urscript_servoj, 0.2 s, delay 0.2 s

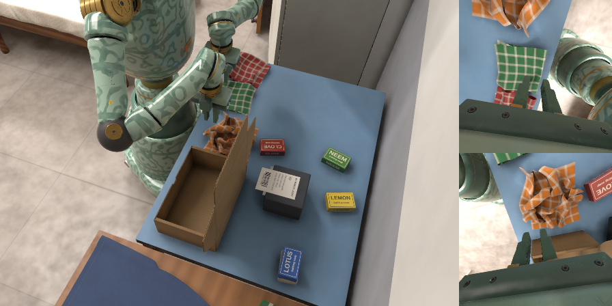R joints 34 53 -42 134 112 -135 23, 329 -246 138, -1 0 -100, 100 0 -1, 18. L joints 56 3 -80 109 105 -138 59, 290 -53 111, 0 0 -100, -100 1 0, 22. Torso joints 347. Base. Camera 638 -946 1063, -19 53 -83, 94 34 0
servoj([0.6018, 0.9320, -0.7301, 2.3437, 1.9587, -2.3614, 0.3933]) # right
rq_move(213) # right
servoj([0.9761, 0.0465, -1.4021, 1.9095, 1.8371, -2.4105, 1.0295]) # left
rq_move(204) # left
set_torso([0.347])
set_base([0.000, 0.000, 0.0000])

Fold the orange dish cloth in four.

servoj([1.0208, 0.0260, -1.3866, 1.8762, 1.8788, -2.4095, 1.0231]) # left
set_base([0.000, 0.000, -0.0001])
